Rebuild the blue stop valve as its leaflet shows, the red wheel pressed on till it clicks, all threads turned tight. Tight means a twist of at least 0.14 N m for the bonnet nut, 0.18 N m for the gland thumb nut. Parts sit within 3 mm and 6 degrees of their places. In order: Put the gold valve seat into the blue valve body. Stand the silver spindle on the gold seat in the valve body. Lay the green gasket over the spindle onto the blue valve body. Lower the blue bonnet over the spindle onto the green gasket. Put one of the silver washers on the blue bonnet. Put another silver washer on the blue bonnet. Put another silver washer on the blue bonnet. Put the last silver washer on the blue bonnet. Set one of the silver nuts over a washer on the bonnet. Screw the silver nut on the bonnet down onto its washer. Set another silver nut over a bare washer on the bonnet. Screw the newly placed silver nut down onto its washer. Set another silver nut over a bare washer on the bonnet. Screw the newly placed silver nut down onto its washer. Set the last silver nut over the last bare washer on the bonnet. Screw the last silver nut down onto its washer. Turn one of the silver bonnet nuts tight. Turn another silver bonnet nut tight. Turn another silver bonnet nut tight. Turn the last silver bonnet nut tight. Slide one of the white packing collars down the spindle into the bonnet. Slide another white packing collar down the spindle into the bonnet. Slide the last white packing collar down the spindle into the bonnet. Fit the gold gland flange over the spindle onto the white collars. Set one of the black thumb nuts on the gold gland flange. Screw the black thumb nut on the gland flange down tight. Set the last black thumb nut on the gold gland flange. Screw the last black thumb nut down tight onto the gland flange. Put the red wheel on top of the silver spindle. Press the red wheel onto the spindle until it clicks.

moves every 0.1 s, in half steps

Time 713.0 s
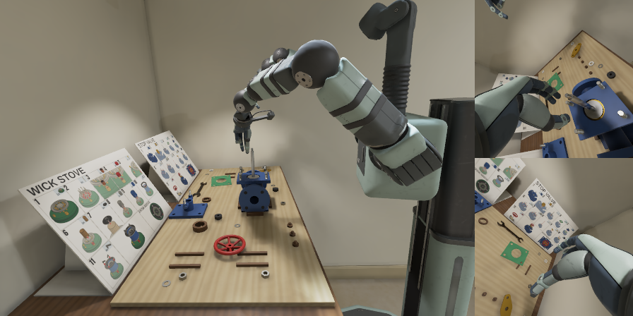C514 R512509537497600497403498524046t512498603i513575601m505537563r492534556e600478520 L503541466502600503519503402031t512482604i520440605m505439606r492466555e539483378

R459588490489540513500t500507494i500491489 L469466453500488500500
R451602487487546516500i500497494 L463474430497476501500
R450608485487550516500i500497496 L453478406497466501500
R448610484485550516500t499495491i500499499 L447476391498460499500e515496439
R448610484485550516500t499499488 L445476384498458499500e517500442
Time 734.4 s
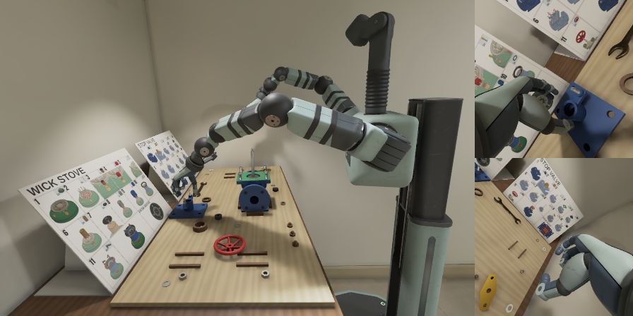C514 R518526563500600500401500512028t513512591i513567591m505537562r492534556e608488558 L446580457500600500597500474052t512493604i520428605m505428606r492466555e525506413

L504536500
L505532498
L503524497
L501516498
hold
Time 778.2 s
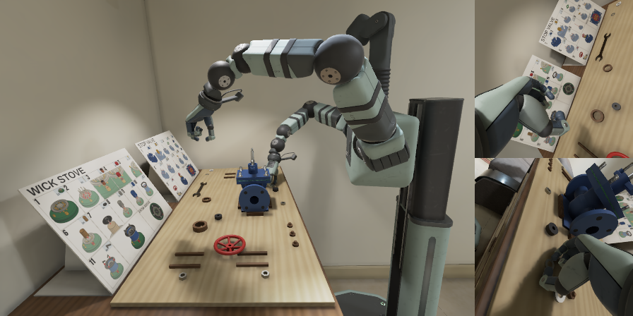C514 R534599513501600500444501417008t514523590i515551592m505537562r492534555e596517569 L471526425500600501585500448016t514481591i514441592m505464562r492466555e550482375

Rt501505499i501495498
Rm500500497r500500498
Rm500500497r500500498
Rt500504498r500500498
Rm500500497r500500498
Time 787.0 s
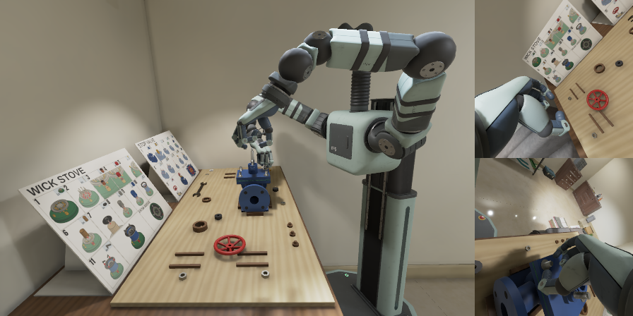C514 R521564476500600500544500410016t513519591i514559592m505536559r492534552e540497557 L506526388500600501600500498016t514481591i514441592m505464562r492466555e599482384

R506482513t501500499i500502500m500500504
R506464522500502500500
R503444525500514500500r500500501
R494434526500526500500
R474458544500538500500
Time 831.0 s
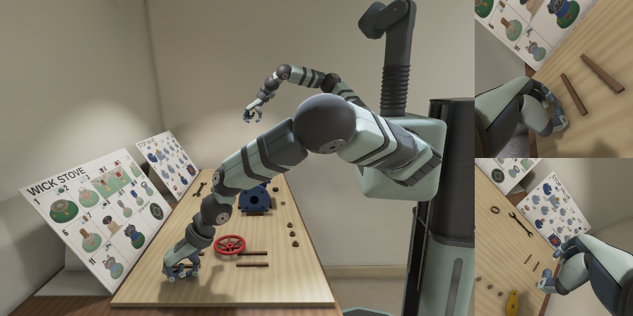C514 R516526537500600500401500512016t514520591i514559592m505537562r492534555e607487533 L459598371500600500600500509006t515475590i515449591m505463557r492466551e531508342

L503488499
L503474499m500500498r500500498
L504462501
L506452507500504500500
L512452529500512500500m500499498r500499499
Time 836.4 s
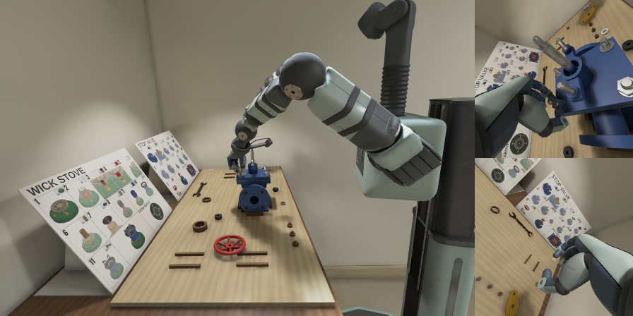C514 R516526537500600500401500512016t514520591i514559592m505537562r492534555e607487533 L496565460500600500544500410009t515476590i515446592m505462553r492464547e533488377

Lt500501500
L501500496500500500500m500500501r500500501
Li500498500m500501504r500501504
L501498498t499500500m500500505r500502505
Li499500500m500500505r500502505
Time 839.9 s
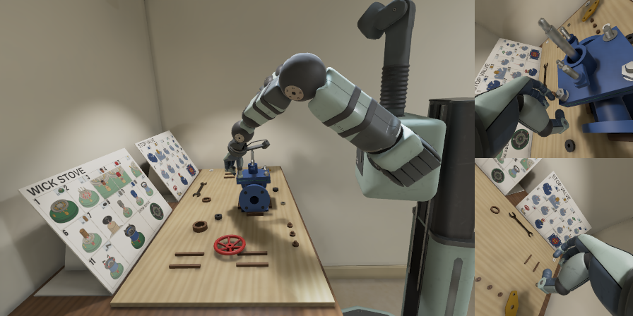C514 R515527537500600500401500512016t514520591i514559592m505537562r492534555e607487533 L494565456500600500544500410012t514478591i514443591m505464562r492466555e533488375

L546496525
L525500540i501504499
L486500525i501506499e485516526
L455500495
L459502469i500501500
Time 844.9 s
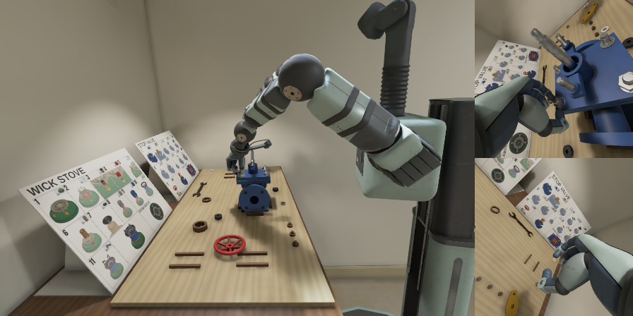C514 R516526537500600500401500512016t514520591i514559592m505537562r492534555e607487533 L496566459500600500544500410012t514478591i514443591m505464562r492466555e532489377

L504500500
hold
hold
hold
L491498490
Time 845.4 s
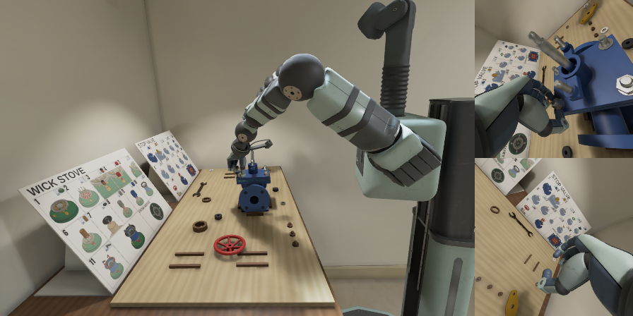C514 R516526537500600500401500512016t514520591i514559592m505537562r492534555e607487533 L496566460500600500544500410012t514478591i514443591m505464562r492466555e532489377

L480498481
L488498476
L506498479
L533498498
L548498519
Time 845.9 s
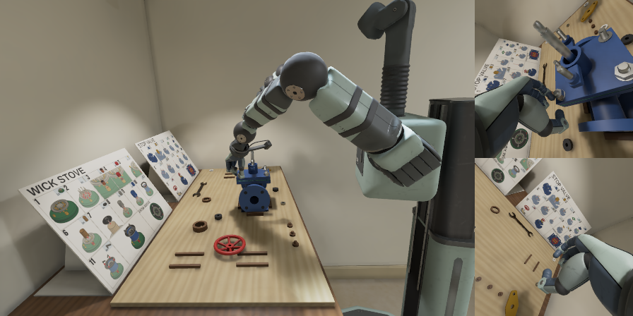C514 R516526537500600500401500512016t514520591i514559592m505537562r492534555e607487533 L495566456499600500545501411012t514478591i514442592m505464562r492466555e533488374

L534500535i500501500
L508502535i501506499
L472498510
L452500481
L468500461
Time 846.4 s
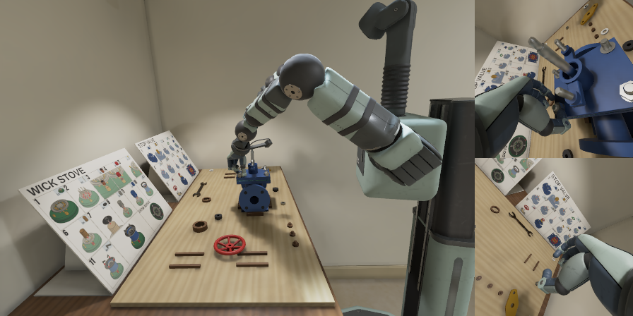C514 R517526538500600500401500513016t514520591i514559592m505537562r492534555e607487533 L494565461500600500544500410014t515480591i514443592m505464562r492466555e532489379

L502502462
L537498487
L552496516
L534498535i500500499e498502527
L509500538i501506498e489512534
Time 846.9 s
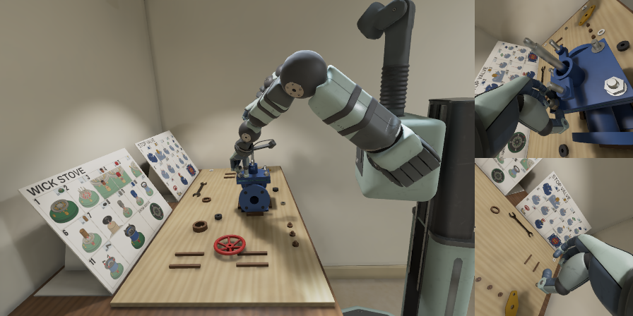C514 R516526537500600500401500512016t514520591i514559592m505537562r492534555e607487533 L499566460500600500544500410013t514478591i514441593m505464562r492466555e533488377

L470498510
L452500481i500501500
L468502461
L500502461
L536498486
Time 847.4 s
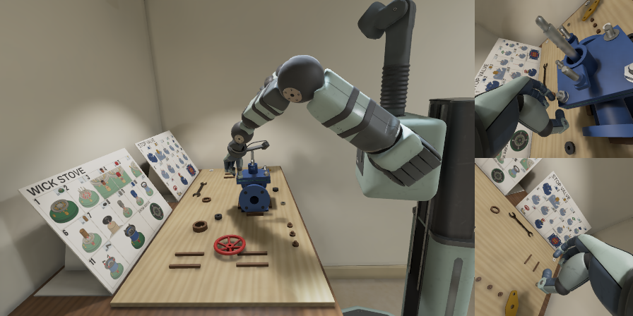C514 R515527537500600500401500512016t514520591i514559592m505537562r492534555e607487533 L493566456500600500544500410012t514478591i514443592m505464562r492466555e532489375

L552496514
L534498533
L509500538i501506498
L470498512
L452500481
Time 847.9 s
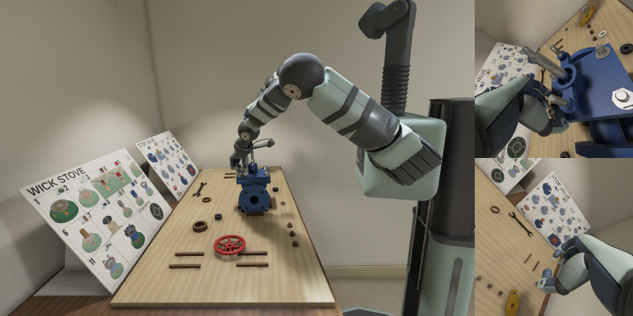C514 R517526538500600500401500513016t514520591i514559592m505537562r492534555e607487533 L497566462500600500544500410013t516479591i514443592m505464562r492466555e532489380

L467500459
L500502461
L537500487
L554496515
L537496526
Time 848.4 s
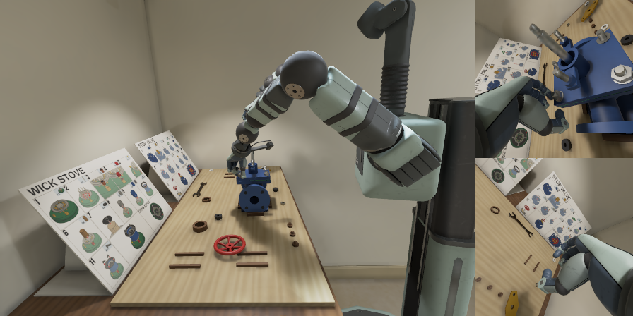C514 R515526537500600500401500512016t514520591i514559592m505537562r492534555e607487533 L497566457499600501546501411015t514478591i513438593m505464562r492466555e533487375

L522500526
L491498507i501505498
L474498494i500501500
L478500491
hold
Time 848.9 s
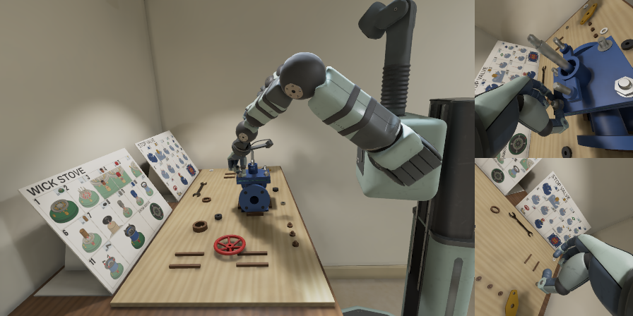C514 R516526537500600500401500512016t514520591i514559592m505537562r492534555e607487533 L496566460500600500544500410011t514477591i514444592m505464562r492466555e533488378

hold
hold
L503498497
hold
hold
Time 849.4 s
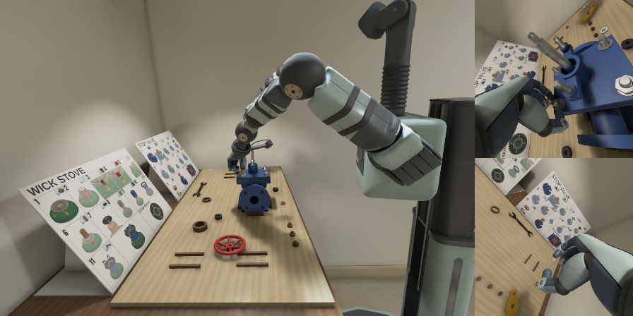C514 R516526537500600500401500512016t514520591i514559592m505537562r492534555e607487533 L496566460500600500544500410011t514477591i514443592m505464562r492466555e533488378

hold
L501500498
hold
hold
L490498487
L482498480
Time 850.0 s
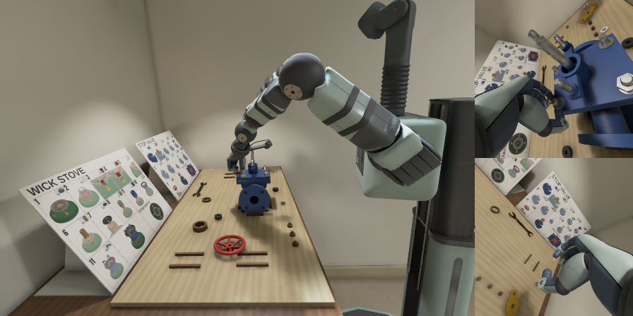C514 R516526538500600500401500512016t514520591i514559592m505537562r492534555e607487533 L495566459500600500544500410011t514477591i514443592m505464562r492466555e532489377

L490500477
L507500481
L533498498
L549498517e503496510
L538498528
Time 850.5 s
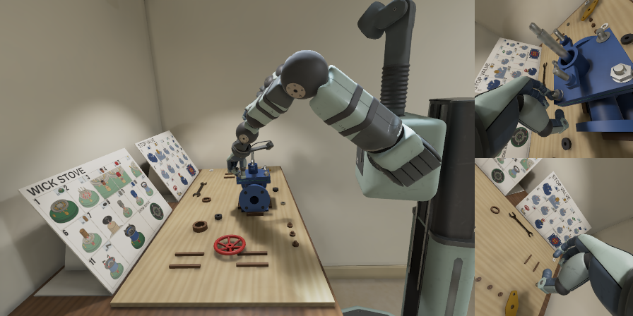C514 R515526537500600500401500512016t514520591i514559592m505537562r492534555e607487533 L496566456499600500547501412012t514477591i514442593m505464562r492466555e533488374

L530500533
L513498527i500501499
L503496519
L504498512i500500499
L494500498
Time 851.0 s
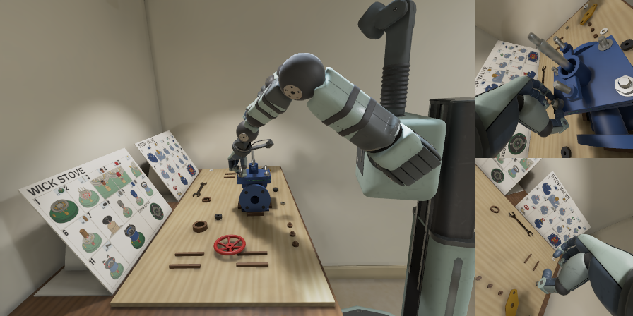C514 R517526538500600500401500513016t514520591i514559592m505537562r492534555e607487533 L497566460500600500544500410012t514477591i514443591m505464562r492466555e532489377

hold
hold
hold
hold
L506496502
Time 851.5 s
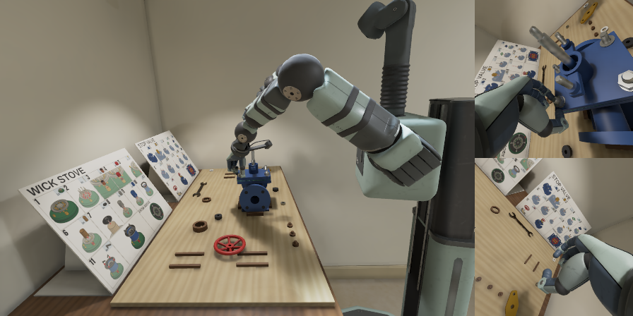C514 R516526537500600500401500512016t514520591i514559592m505537562r492534555e607487533 L496566459500600500544500410011t514477591i514443591m505464562r492466555e532489377

L506496502
hold
hold
hold
hold
L491498490
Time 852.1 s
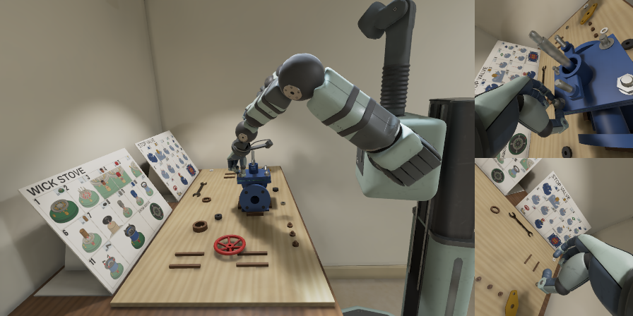C514 R516526537500600500401500512016t514520591i514559592m505537562r492534555e607487533 L496566460500600500544500410011t514477591i514443591m505464562r492466555e532489378

L483498483
L491500479
L507500481
L533498498
L549498517
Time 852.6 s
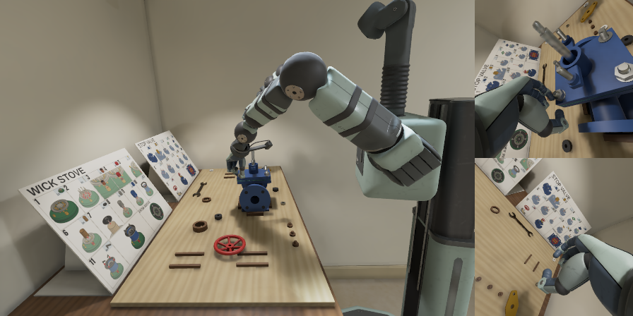C514 R516526537500600500401500512016t514520591i514559592m505537562r492534555e607487533 L496566456499600500545501411012t514477591i514443591m505464562r492466555e533488375

L541500527i500501500
L532500534
L519500529
L501500513
L486498497
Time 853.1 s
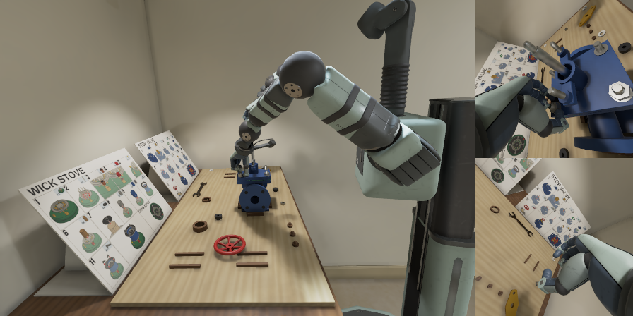C514 R517526538499600500401499513016t514520591i514559592m505537562r492534555e608487533 L499565461499600500544500410012t514478591i514443592m505464562r492466555e533488378

hold
L492502493
hold
hold
hold
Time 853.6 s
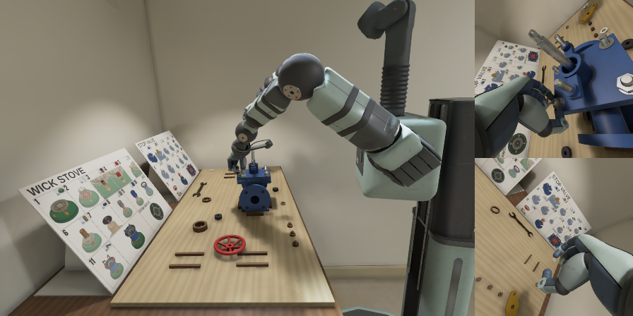C514 R516526537500600500401500512016t514520591i514559592m505537562r492534555e607487533 L496566460500600500544500410012t514478591i514443591m505464562r492466555e532488378

L504498500
L504498500
hold
L501498498
hold
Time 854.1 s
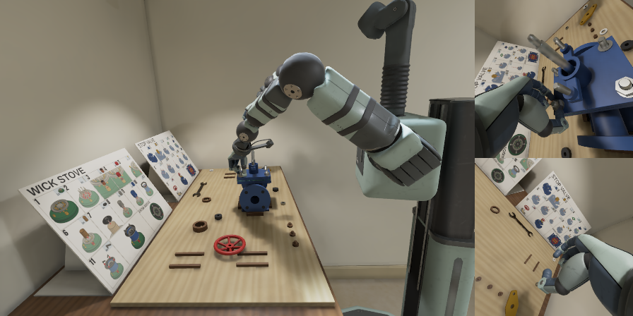C514 R516526537500600500401500512016t514520591i514559592m505537562r492534555e607487533 L497566460500600500544500410012t514478591i514443591m505464562r492466555e533488378

hold
L489500489
L480500481
L490498477
L508498480
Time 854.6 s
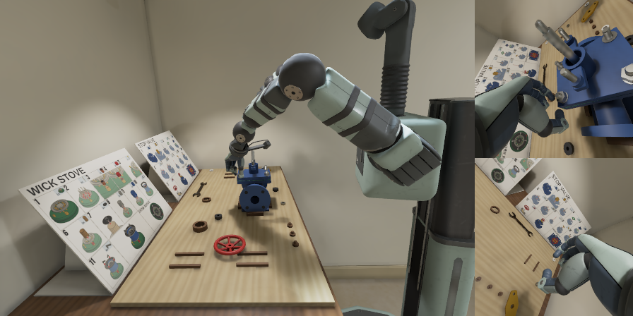C514 R516527537500600500401500512016t514520591i514559592m505537562r492534555e607487533 L494566457500600500544500410012t514478591i514443591m505464562r492466555e532489376

L533498498
L549498517
L540500529i500501500
L532500534
L518500526i501504499
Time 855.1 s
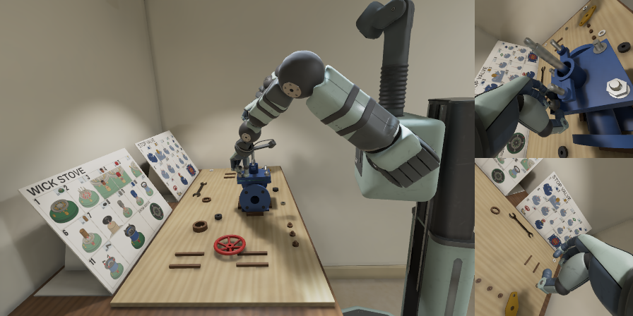C514 R516526537500600500401500512016t514520591i514559592m505537562r492534555e607487533 L499566461500600500545500411012t514478591i514442592m505464562r492466555e534487378

L488498504i501504498
L480500492i500501499
hold
hold
hold
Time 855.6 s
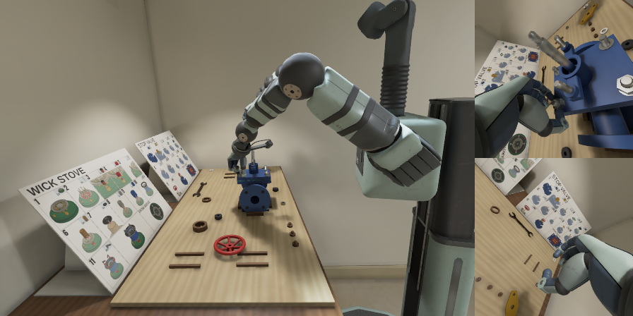C514 R516527537500600500401500512016t514520591i514559592m505537562r492534555e607487533 L496566460500600500544500410011t514477591i514444591m505464562r492466555e533488378

hold
hold
hold
hold
hold
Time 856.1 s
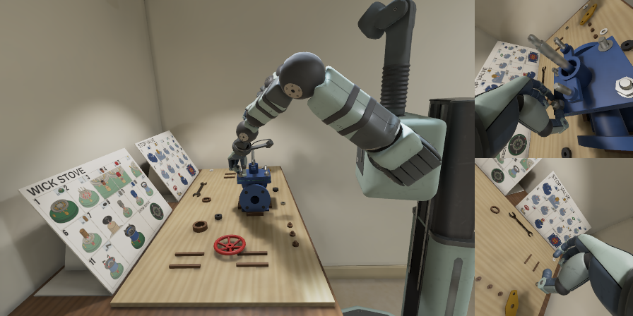C514 R516526537500600500401500512016t514520591i514559592m505537562r492534555e607487533 L497566460500600500544500410011t514477591i514443591m505464562r492466555e533488378

L501500496
hold
hold
L489498489
L480498481
L490500477
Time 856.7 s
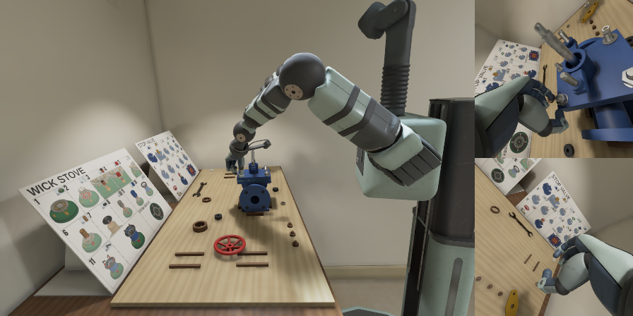C514 R516526538500600500401500512016t514520591i514559592m505537562r492534555e607487533 L494566458500600500544500410011t514477591i514443591m505464562r492466555e532488377

L508500480
L533498498e501498496
L549498517e504496510
L540498529i500501500e502498522
L532500534
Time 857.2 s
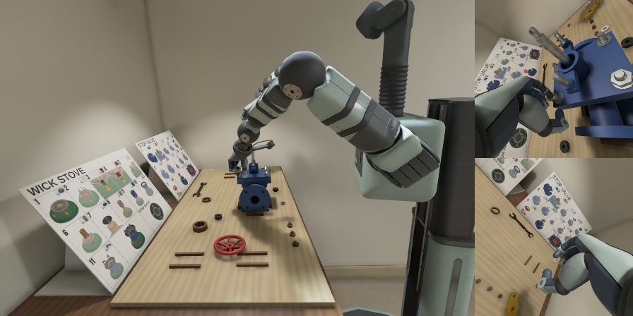C514 R514527536500600501401500512016t514520591i514559592m505537562r492534555e607487533 L499566459500600501545501411014t514478591i514439593m505464562r492466555e533487376

L514498525i501506498
L485496500
L480500492i500501500
hold
hold
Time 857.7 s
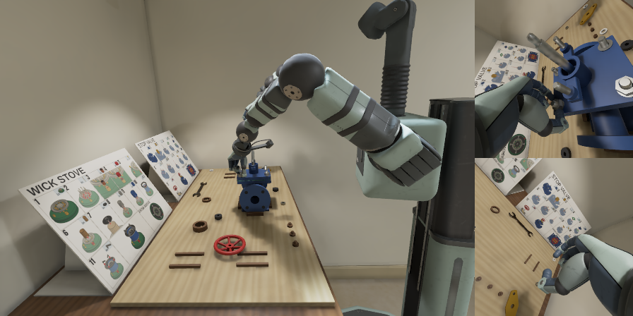C514 R516527537500600500401500512016t514520591i514559592m505537562r492534555e607487533 L497566460500600500544500410011t514477591i514443592m505464562r492466555e532489378

hold
R504506506499506502500t500499499i500501499 L512478498
R499518513497512503500 L513460494
R493536523496522505500i500501500 L509450488
R487554533493534508500 L501448481500498500500
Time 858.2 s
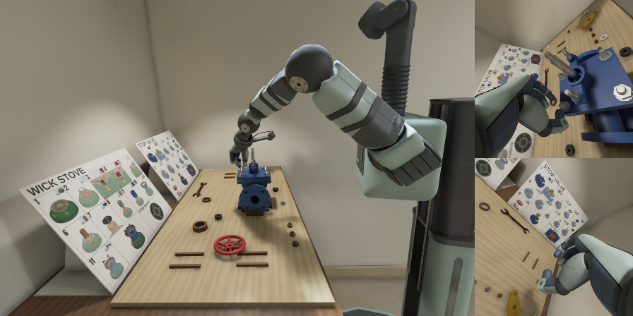C514 R515532542497600498403498525017t514519590i514560591m505537562r492534555e607489535 L498557459499600500544500410011t514477591i514443592m505464562r492466555e535485376

R482568545490544509500 L486450464500492500500
R481578553489550511500 L472454441500486500500
R479582554489552511500 L460456417500478500500
R481582553489552511500 L453452402500472500500
R481580553489552511500 L450450394500470500500e520496444
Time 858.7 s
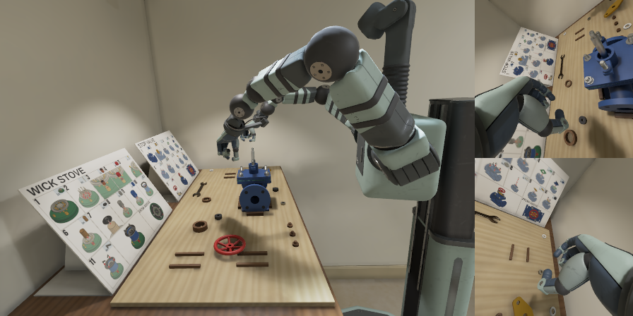C514 R508555556485599491426495567017t514519590i514560592m505537562r492534555e602499540 L488545439500600500560500420011t514478591i514443592m505464562r492466555e542481364

R480582555489552513500 L448448393500470500500e520500450
R479584554489552513500 L447448395500470500500
R479584554489552511500 L449450396498470499500
R480580555489552511500 L452450399498472499500
R482578551491550512500 L453454406500474500500
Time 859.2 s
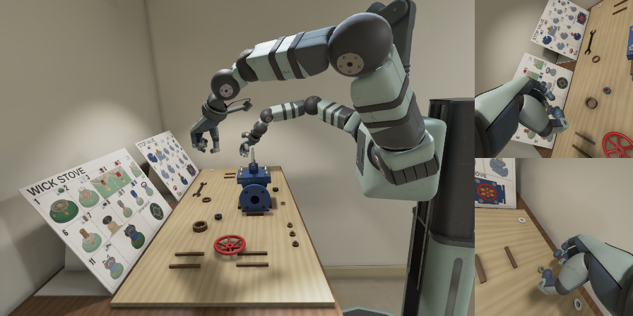C514 R502577572471595492468498595017t514519590i514560592m505537562r492534555e590511540 L474531411500600500580500440011t514478591i514443592m505464562r492466555e548480352

R486568542493538508500 L463462425499480502500
R490556530495526507500 L475472445499484502500
R494544519499514504500 L487482467498490499500
R500534511 L496490483
R502518505500500500500 L500496496500498500500
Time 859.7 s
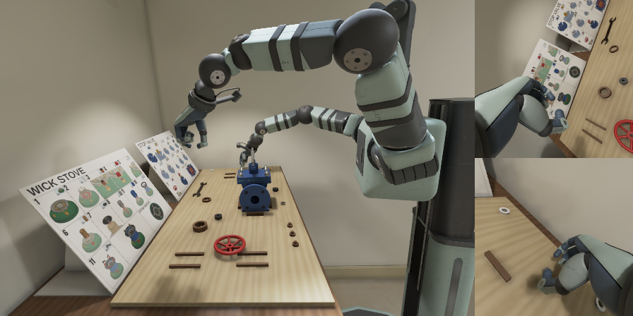C514 R499591579466594495484500599017t514519590i514560592m505537562r492534555e581520537 L469526400500600500586500448011t514478591i514443592m505464562r492466555e550479351

hold
R503498499 L503500499
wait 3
L501500498
hold
L501500498
hold
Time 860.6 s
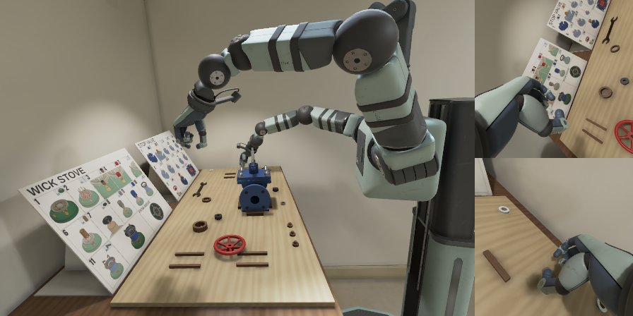C514 R499591579466594495484500599017t514519590i514560592m505537562r492534555e581521537 L468526400500600500586500449011t514478591i514443592m505464562r492466555e550479351

hold
R505510498
R510522496500502500500
R512528498
R507524498
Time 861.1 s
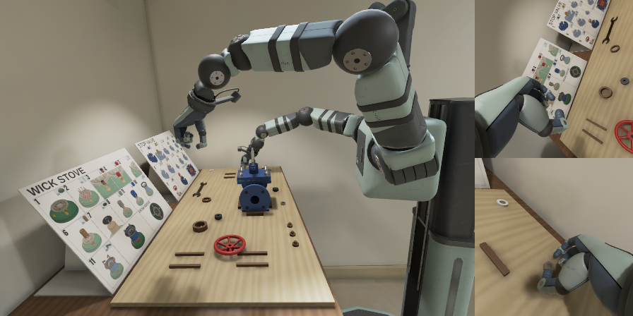C514 R501596579466594495485500599017t514519590i514560592m505537562r492534555e581523538 L468526400500600500586500449011t514478591i514443592m505464562r492466555e550479351

R505520498
R503514497
hold
R501500498
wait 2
Rt500501501i500498500
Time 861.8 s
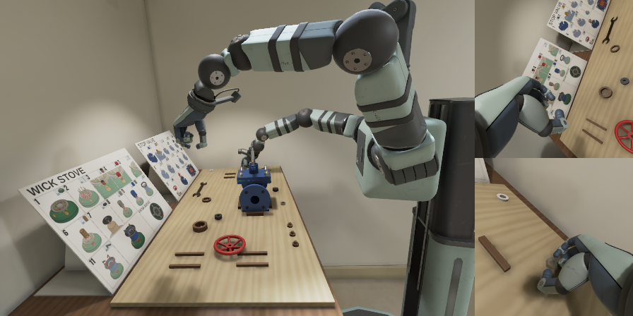C514 R501599579466594495485500599017t514519590i514560592m505537562r492534555e581524538 L468526400500600500586500449011t514478591i514443592m505464562r492466555e550479351

Rt500504501i500495500
hold
Rt500504500i500495500
Ri501495500
Rt501502500i501495500
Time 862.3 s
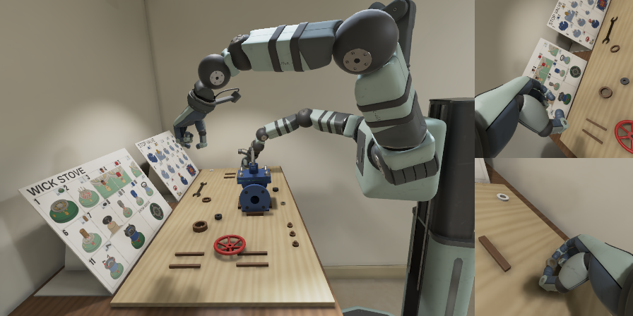C514 R501599579466594495485500599009t514524591i515553592m505537562r492534555e581524538 L468526400500600500586500449011t514478591i514443592m505464562r492466555e550479351

Rt501502500i501495500
Rt500503500i500495500
Rt500500499i500498499
Rt500503497i501497497m500500498r500500498
Rt500504497i501496497m500500497
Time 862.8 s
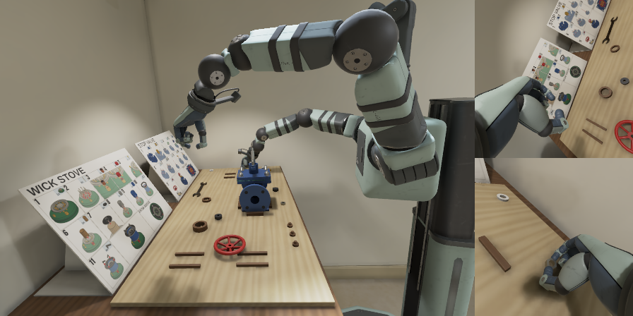C514 R501599579466594495485500599007t515524590i515550591m505537561r492534554e581524538 L468526400500600500586500449011t514478591i514443592m505464562r492466555e550479351

Rt500506498i501495498r500500497
Rt500504499m500500497
Rr500500498
Rm500500497r500500498
hold
Rm500500497r500500498
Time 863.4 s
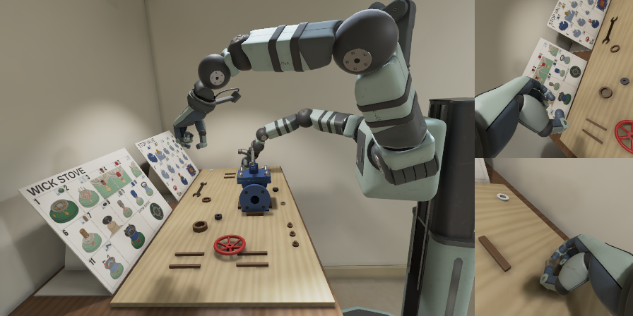C514 R501599579466594495485500599006t515525590i515550592m505537556r492534550e581524538 L468526400500600500586500449011t514478591i514443592m505464562r492466555e550479351

R503490499e502504501
R503474499m500500498r500501498
R504460495
R504450489500498500500i501494497m500501498r500501498
R511450466500494500500
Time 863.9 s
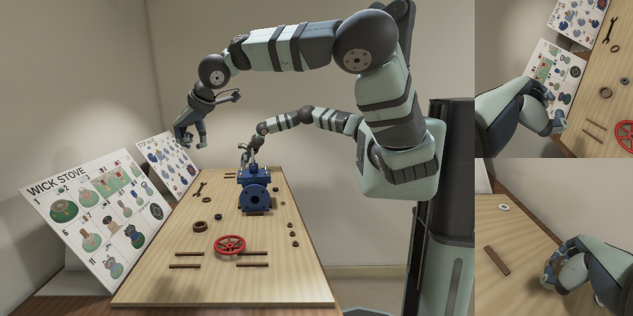C514 R501590577466594494484500599006t515525590i515550592m505538553r492535548e583521539 L468526400500600500586500449011t514478591i514443592m505464562r492466555e550479351

R519456430500488500500
R523458404500484500500r500501499
R526458390500482500500
R529456384500482500500
R528456382498482499500e512472496
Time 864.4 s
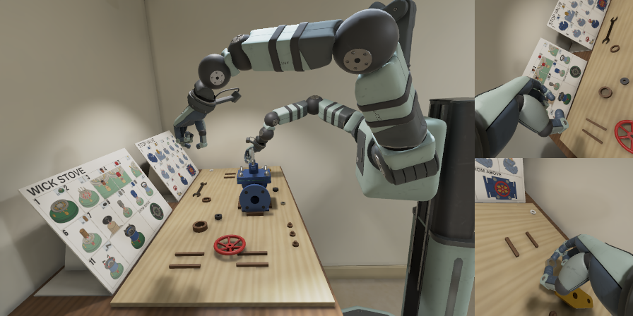C514 R508578549467594490468500595007t515525590i515550592m505538553r492536547e591510541 L468526400500600500586500449011t514478591i514443592m505464562r492466555e550479351

R527458384498480499500
R527460384500480500500
R528458382500480500500e491452468
R528456382499480497500e488442459
R529458384499480497500e491432447
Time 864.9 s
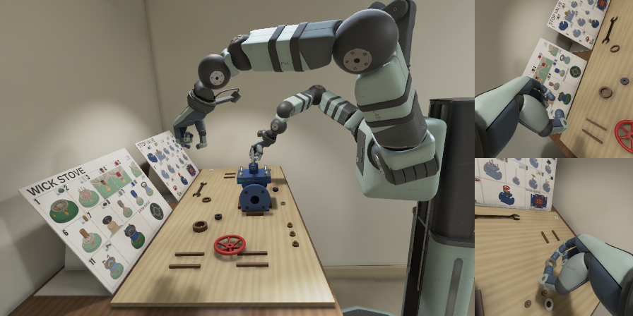C514 R515567517470594483451500587007t515525590i515550592m505538553r492536547e592499535 L468526400500600500586500449011t514478591i514443592m505464562r492466555e550479351

R529458384500482500500
R529458384500482500500e493438437
R528460386499480497500e496440434
R525468400499482497500
R522482416500486500500
